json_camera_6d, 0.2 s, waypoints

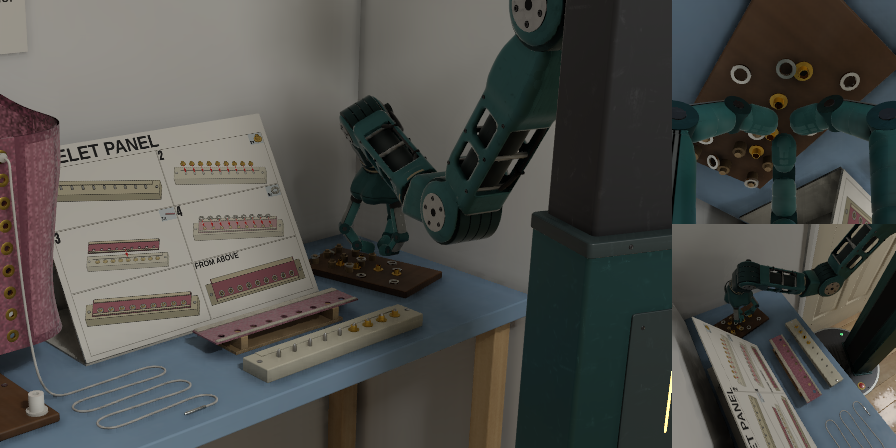R 70 47 1836, -2 96 29, -44 25 -86, 12, tips 0 -14 136, 12 7 137, -13 7 137. Base. Camera 1391, 3 -95 -30
{"arm": {"position": [0.070, 0.047, 1.836], "rotation": [0.896, 0.150, -0.417, -0.443, 0.251, -0.861], "gripper": 0.012, "thumb": [0.000, -0.014, 0.136], "index": [0.012, 0.007, 0.137], "middle": [-0.013, 0.007, 0.137]}, "base": [0.000, 0.000, 0.000]}

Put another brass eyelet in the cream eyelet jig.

{"arm": {"position": [0.071, 0.056, 1.844], "rotation": [0.881, 0.161, -0.445, -0.473, 0.254, -0.844], "gripper": 0.012, "thumb": [0.000, -0.014, 0.136], "index": [0.012, 0.007, 0.137], "middle": [-0.013, 0.007, 0.137]}, "base": [0.000, 0.000, 0.000]}
